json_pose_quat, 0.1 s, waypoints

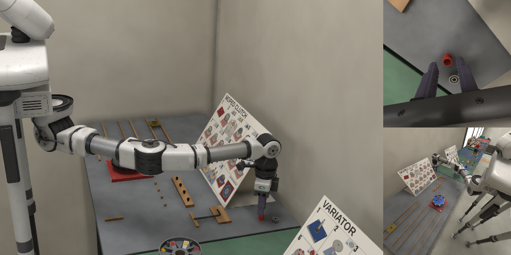R 860 -281 45, -1 -1 -100, 55 83 -1, 30. Base. Camera 229 -1472 903, 28 87 -40, 95 -30 3
{"arm": {"position": [0.860, -0.281, 0.045], "rotation": [0.002, -0.289, -0.957, 0.006], "gripper": 0.030}, "base": [0.000, 0.000, 0.000]}

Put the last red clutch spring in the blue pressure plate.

{"arm": {"position": [0.861, -0.281, 0.042]}, "base": [0.000, -0.001, 0.000]}
